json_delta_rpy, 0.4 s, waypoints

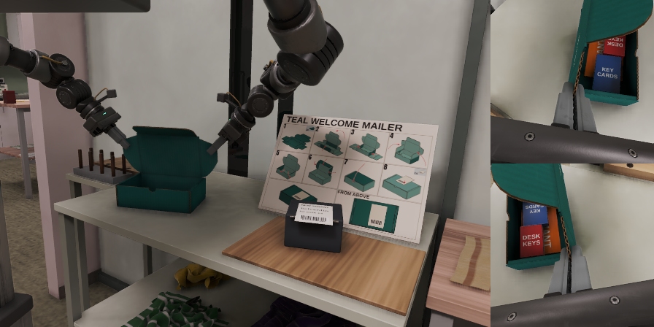R 614 -141 161, 17 69 -71, 98 -2 21, 2. L 620 132 161, 14 -69 -71, -98 2 -21, 2. Base. Camera -385 -404 350, 96 16 -22, 17 -99 3

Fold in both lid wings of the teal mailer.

{"right": {"position": {"x": -10.5, "y": 1.2, "z": -1.5}, "rotation": {"roll": -0.3, "pitch": -0.1, "yaw": 2.4}, "grip": 0.00}, "left": {"position": {"x": -15.3, "y": 0.6, "z": -0.8}, "rotation": {"roll": -0.3, "pitch": -0.2, "yaw": 1.2}, "grip": 0.00}}
